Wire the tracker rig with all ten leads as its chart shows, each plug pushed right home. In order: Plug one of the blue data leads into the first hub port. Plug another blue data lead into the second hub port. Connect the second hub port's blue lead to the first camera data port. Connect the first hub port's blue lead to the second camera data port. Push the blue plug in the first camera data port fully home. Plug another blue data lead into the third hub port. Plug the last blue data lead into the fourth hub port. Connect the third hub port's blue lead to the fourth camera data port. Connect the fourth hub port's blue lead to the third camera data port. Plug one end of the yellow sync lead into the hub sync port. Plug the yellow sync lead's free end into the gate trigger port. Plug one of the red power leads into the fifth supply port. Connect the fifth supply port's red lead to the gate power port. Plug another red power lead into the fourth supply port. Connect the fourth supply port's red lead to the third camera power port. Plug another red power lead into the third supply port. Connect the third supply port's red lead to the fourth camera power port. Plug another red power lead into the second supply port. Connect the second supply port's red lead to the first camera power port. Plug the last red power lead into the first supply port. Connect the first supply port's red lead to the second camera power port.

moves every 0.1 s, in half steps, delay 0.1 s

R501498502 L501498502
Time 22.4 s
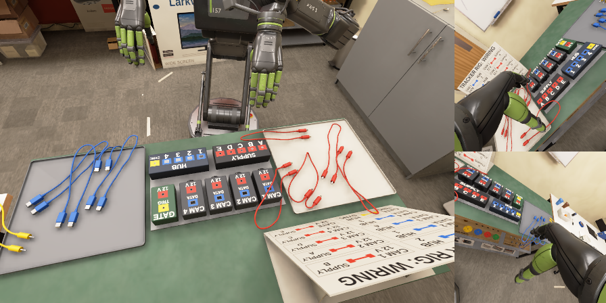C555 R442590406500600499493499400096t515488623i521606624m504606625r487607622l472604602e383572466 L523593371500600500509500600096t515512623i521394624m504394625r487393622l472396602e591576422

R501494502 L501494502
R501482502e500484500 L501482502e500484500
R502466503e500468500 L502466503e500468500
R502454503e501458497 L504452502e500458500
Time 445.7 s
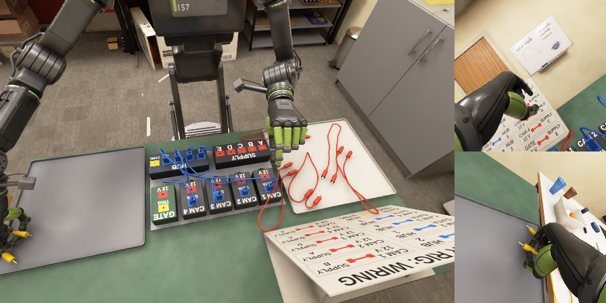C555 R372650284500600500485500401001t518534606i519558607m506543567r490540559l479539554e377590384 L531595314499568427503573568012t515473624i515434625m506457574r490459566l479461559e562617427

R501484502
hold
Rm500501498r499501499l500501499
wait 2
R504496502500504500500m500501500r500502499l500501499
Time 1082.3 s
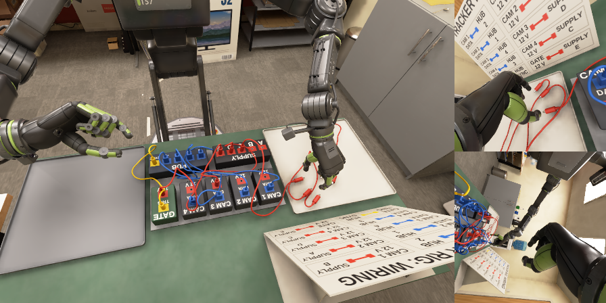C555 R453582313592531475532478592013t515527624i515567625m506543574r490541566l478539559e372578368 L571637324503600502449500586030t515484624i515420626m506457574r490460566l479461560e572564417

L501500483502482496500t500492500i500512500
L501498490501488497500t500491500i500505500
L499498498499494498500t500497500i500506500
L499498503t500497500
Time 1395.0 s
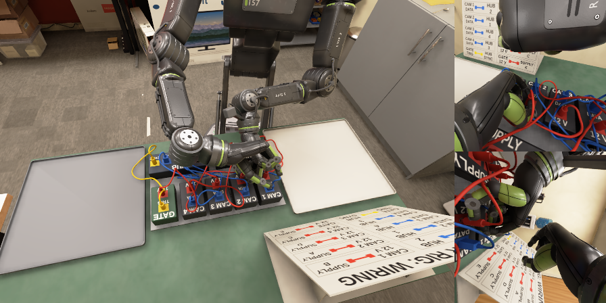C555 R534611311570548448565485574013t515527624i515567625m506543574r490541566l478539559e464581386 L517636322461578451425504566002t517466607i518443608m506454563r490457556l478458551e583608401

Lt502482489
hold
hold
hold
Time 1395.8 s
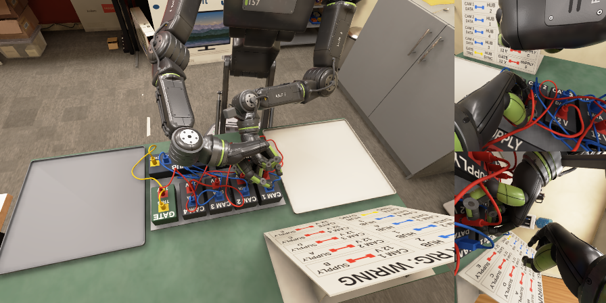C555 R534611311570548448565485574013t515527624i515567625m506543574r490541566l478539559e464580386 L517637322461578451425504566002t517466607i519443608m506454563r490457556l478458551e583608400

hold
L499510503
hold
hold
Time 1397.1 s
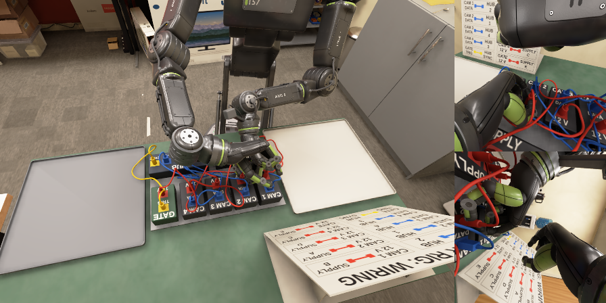C555 R534611311570548448565485574013t515527624i515567625m506543574r490541566l478539559e465580386 L516638322461577450425504566002t518465607i519443608m506454563r490457556l478458551e583608400

hold
L502518503
L502520503
L502522503
L502520503
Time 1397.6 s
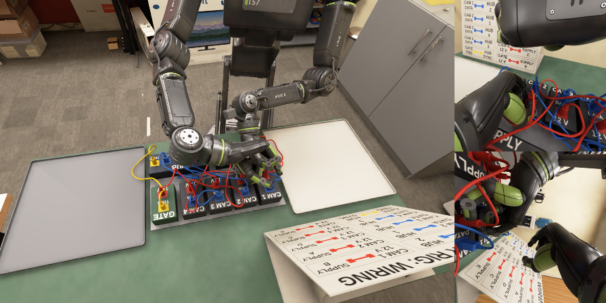C555 R534611311570548448565485574013t515527624i515567625m506543574r490541566l478539559e465580386 L516638322461577450425504566002t518465607i519443608m506454563r490457556l478458551e583608401

hold
hold
hold
L502502503
L502492503500500500500
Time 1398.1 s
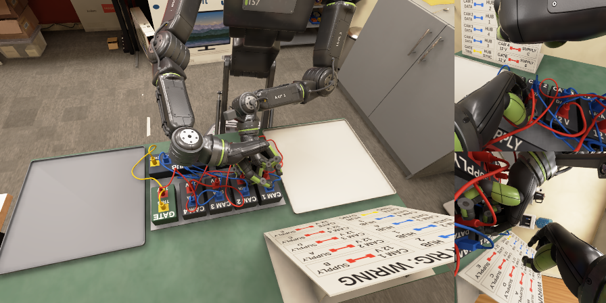C555 R534611311570548448565485574013t515527624i515567625m506543574r490541566l478539559e465580386 L517639322461578450425504566002t518465607i519442609m506454563r490457556l478458551e583608401

L501490502t504472478
Lt504473480i506526479
hold
Lt504471478i507527477
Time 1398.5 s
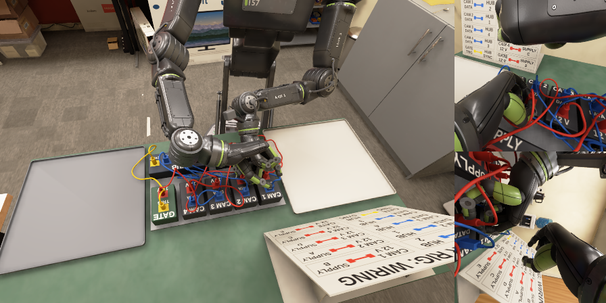C555 R533611311570548448565485574013t515527624i515567625m506543574r490541566l478539559e464581386 L517638322461578451425504566001t518465607i518443609m506454563r490457556l478458551e583608401

hold
L501496502t503478485i505521484m500501502r500501502l500501501
L503498501t501493494i501506494m500502507r500502506l500501503
L504500502t500505499i499494498m500500508r500501506l501503506
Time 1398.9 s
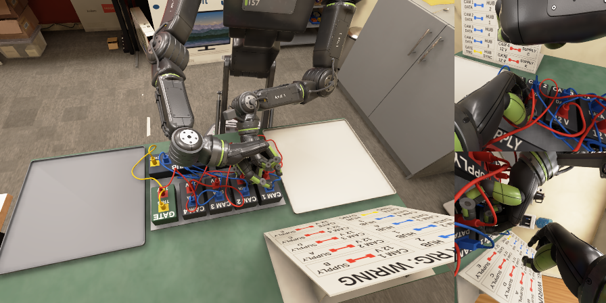C555 R533611311570548448565485574013t515527624i515567625m506543574r490541566l478539559e464581386 L516638322461577450425504566001t517465607i518442609m506456565r490458558l478459552e583608401

Lt500508499i499491498m500501508r500502508l501502507
L505496504t500509501i499491500m500500505r500501506
L507494507t500507500i499495500m500501503r500501505
L512490512t500504500i500499500r500500504
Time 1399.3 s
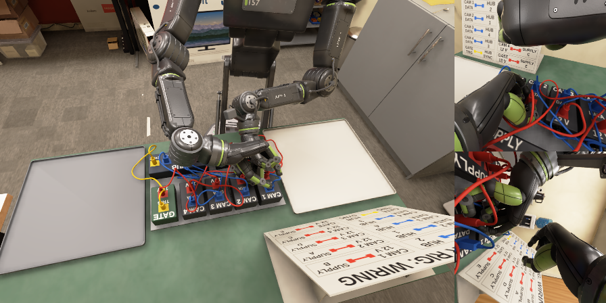C555 R533611311570548448565485574013t515527624i515567625m506543574r490541566l478539559e464581386 L517638323461577450425504566012t517472607i517434608m506456573r490460565l479461559e583608401

L516484514i500501500m500500501l500500501
L517476516
L518472514t499500500
L522466512t500499500e524496492
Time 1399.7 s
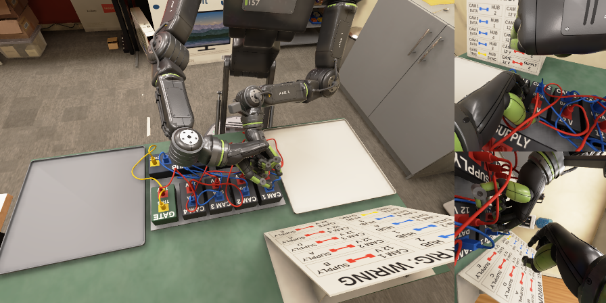C555 R534611311570548448565485574013t515527624i515567625m506543574r490541566l478539559e464581386 L520634326461577450425504565014t517475606i517434608m506457574r490460568l478461560e587610402

L526458512r500500499
L532452511t500499500
L532452511t500499500
L528462506t500499500r500499499
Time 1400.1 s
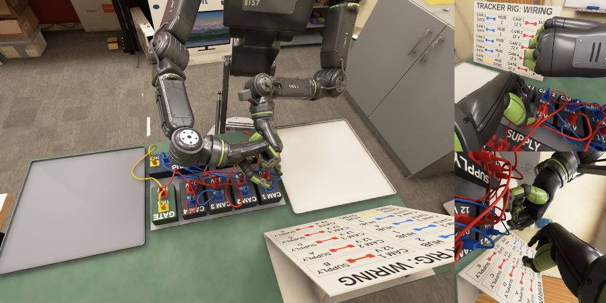C555 R534611311570548448565485574013t515527624i515567625m506543574r490541566l478539559e464581386 L526626328461577450425504566013t517473606i517434608m506457574r490460568l478461560e592609401

L517474504t500499500
L508486502r500500499
hold
hold
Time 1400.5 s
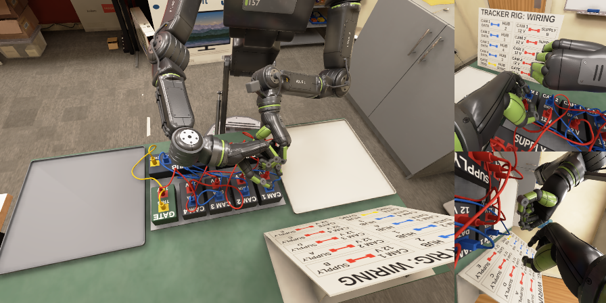C555 R534611311570549448565485574013t515527624i515567625m506543574r490541566l478539559e464581386 L529621328461578450425504566012t517472606i517434608m506457574r490460567l478461560e595608400

hold
R494494506500506500500 L510490508t499511501i499488500
R485492509500512500500 L519482516t497518509i498482509
R472490515500522500500 L534470524
R463486520500528500500 L545460531i499492506e540496501
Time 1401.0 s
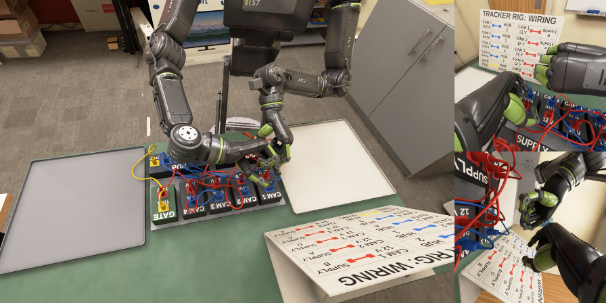C555 R532610311568549445568485571013t515527624i515567625m506543574r490541566l478539559e460582389 L531619330461577450425504566026t517481609i516424610m506456574r490460566l478461560e596609401

R459484525500532500500 L558458532503504498500t500504502e555492501
R459482525500534500500 L569462532507508496500e564490505
R458482524500534500500 L582470534509514492500e580486512
R460482523500534500500 L591476533513520490500e592478516
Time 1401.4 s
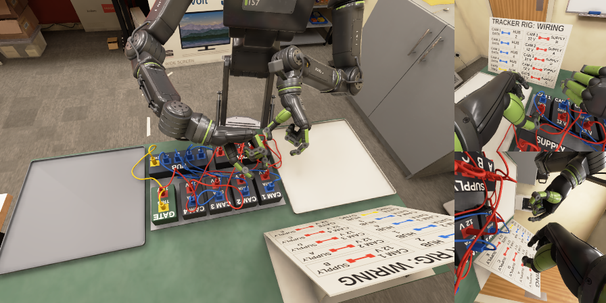C555 R521607315550549429585486550013t515527624i515567625m506543574r490541566l478539559e439587402 L545610337460580454428503569040t515491616i515416616m506456574r490460566l478461560e613607403

R460484523500534500500 L597478532514522489500e598470522
R460484523500534500500 L597478532513522487500e600464528
R460490523500536500500 L597480532512522485500e600456532
R460492523500534500500 L594480531512522485500e597448539
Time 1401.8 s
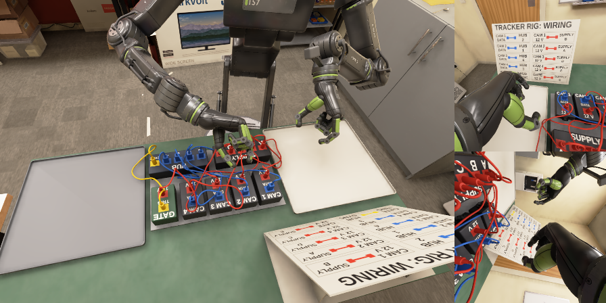C555 R512604319532549419595486529013t515527624i515567625m506543574r490541566l478539559e429583409 L563607344461586467439502579040t515491616i515416616m506456574r490460566l478461560e629602407

R464496522500530500500 L583482528512520488500e585448542
R470500521500526500500e485512533 L572482526510516489500e572446540
R469506519500528500500 L563486522508514490500
R464506518500532500500 L550488516506512491500
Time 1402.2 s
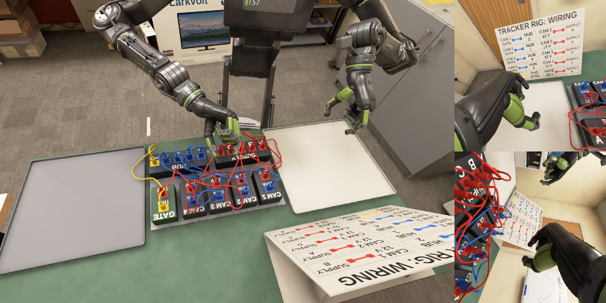C555 R504604323513549414599486507013t515527624i515567625m506543574r490541566l478539559e421579416 L582604351466592480451501587040t515491616i515416616m506456574r490460566l478461560e648590417

R459506518500534500500 L532492513504508495500
R457506517498536501500 L514494508
R457506517498536501500
R458506516500534500500
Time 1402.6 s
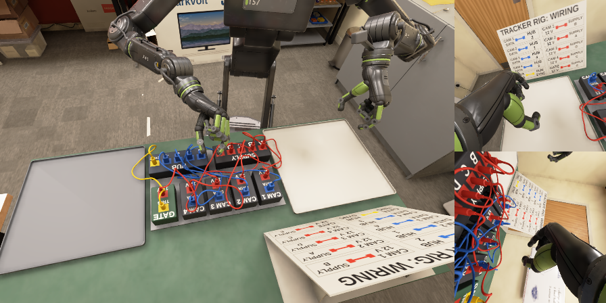C555 R493605327488549413597485479013t515527624i515567625m506543574r490541566l478539559e425595429 L590602354469594485457500590040t515491616i515416616m506456574r490460566l478461560e656583422

R465504515500530500500
R474502511499522503500
R484500508499514503500
hold
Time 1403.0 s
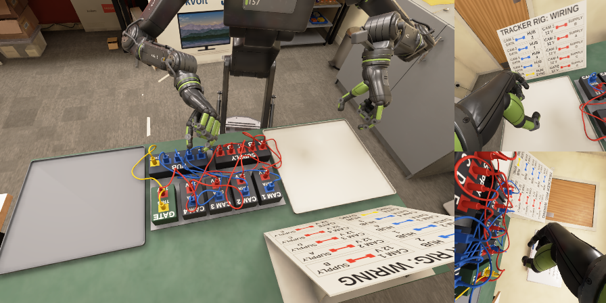C555 R486606329473549417591485461013t515527624i515567625m506543574r490541566l478539559e428600434 L590602354469594485457500590040t515491616i515416616m506456574r490460566l478461560e656583422

R499498503500502500500
hold
hold
R487496506t500488500i500511500
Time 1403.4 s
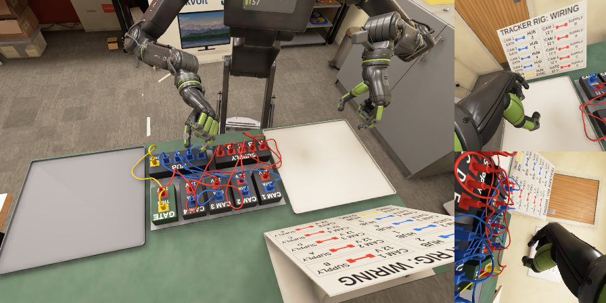C555 R485606330470549418590486459013t515527624i515567625m506543574r490541566l478539559e429602434 L590602354469594485457500590040t515491616i515416616m506456574r490460566l478461560e656583422

R469494507502502499500t500482500i500517500
R448492511505506497500
R430488515508508497500
R417486518508508497500
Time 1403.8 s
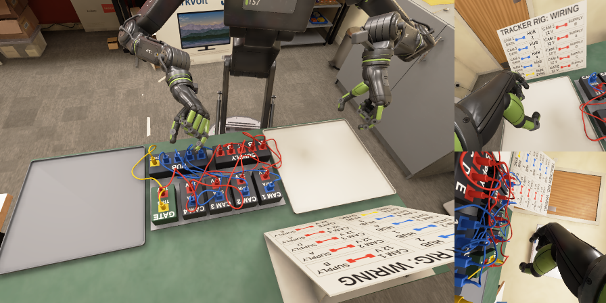C555 R474605332468552421588486455038t515510624i515583625m506543574r490541566l478539559e422595438 L590602354469594485457500590040t515491616i515416616m506456574r490460566l478461560e656583422

R416486519508508497500
R416486519508510497500
R413486519508510497500
R413486519508510497500
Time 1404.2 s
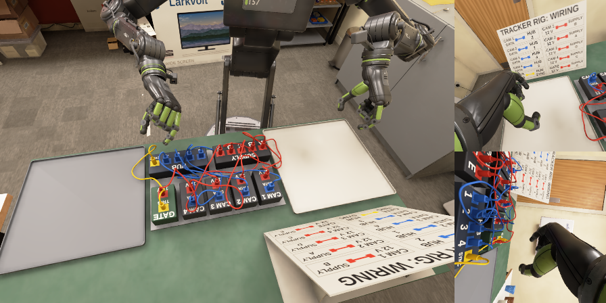C555 R458603335464557426585487449040t514509624i515584625m506543574r490541566l478539559e414585444 L590602354469594485457500590040t515491616i515416616m506456574r490460566l478461560e656583422

R414486518507510496500
R417486518508508497500
R423486517506508499500
R444488511504506500500
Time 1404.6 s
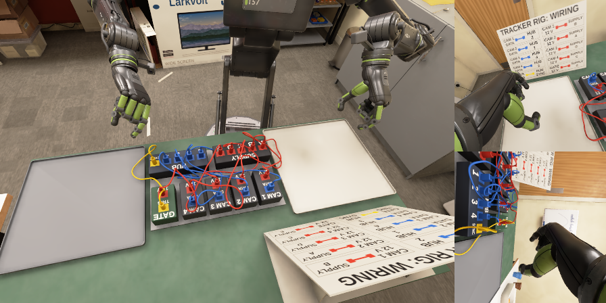C555 R437601339460562432581488442040t514509624i515584625m506543574r490541566l478539559e404564453 L590602354469594485457500590040t515491616i515416616m506456574r490460566l478461560e656583422

R465492508503504498500
R482496504
hold
hold
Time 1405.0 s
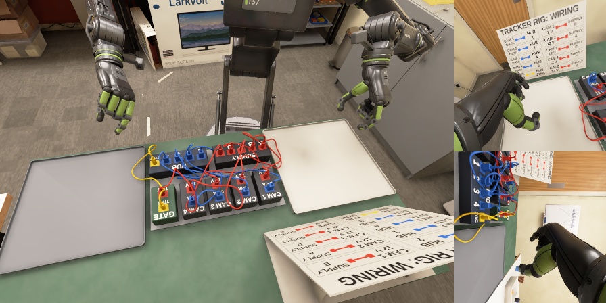C555 R432600340460563434580488441040t514509624i515584625m506543574r490541566l478539559e403558454 L590602354469594485457500590040t515491616i515416616m506456574r490460566l478461560e656583422

hold
hold
hold
hold
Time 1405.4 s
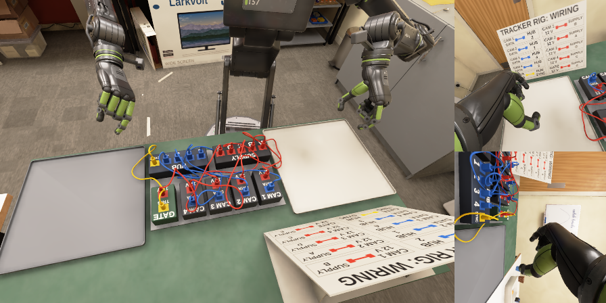C555 R432600340460563434580489441040t514509624i515584625m506543574r490541566l478539559e403558454 L590602354469594485457500590040t515491616i515416616m506456574r490460566l478461560e656583422

hold
hold
hold
hold
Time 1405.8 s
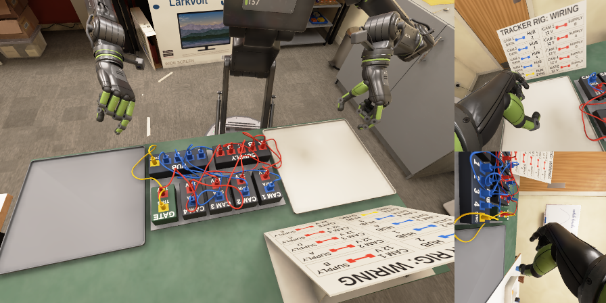C555 R432600340460563434580489441040t514509624i515584625m506543574r490541566l478539559e403558454 L590602354469594485457500590040t515491616i515416616m506456574r490460566l478461560e656583422

done
